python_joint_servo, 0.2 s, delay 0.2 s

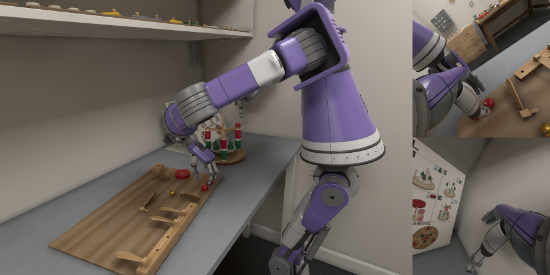R joints -63 132 30 108 25 -79 140, 490 -400 172, 27 -32 -91, 59 -69 42, 96, tips 15 -12 123, 21 106 124, 4 106 125, -13 107 122. L joints 72 47 -90 87 96 -93 -136, 324 244 61, 0 0 -100, 100 6 0, 39, tips 15 -20 124, 24 -74 126, 6 -74 125, -10 -40 66. Torso joints 520. Base. Camera -135 899 501, 53 -78 -33, -84 -54 -4
right.servo_j([-1.104, 2.304, 0.524, 1.885, 0.437, -1.381, 2.451])
right.gripper.move(0.096)
right.move_thumb(0.015, -0.012, 0.123)
right.move_index(0.021, 0.106, 0.124)
right.move_middle(0.004, 0.106, 0.125)
right.move_ring(-0.013, 0.107, 0.122)
left.servo_j([1.256, 0.819, -1.578, 1.526, 1.681, -1.629, -2.379])
left.gripper.move(0.039)
left.move_thumb(0.015, -0.020, 0.124)
left.move_index(0.024, -0.074, 0.126)
left.move_middle(0.006, -0.074, 0.125)
left.move_ring(-0.010, -0.040, 0.066)
torso.move(0.520)
base.move(0.000, 0.000, 0.000)

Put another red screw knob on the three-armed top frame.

right.servo_j([-1.105, 2.305, 0.524, 1.884, 0.438, -1.381, 2.451])
left.servo_j([1.249, 0.792, -1.617, 1.481, 1.677, -1.586, -2.400])
left.move_thumb(0.016, -0.019, 0.125)
left.move_middle(0.006, -0.075, 0.125)
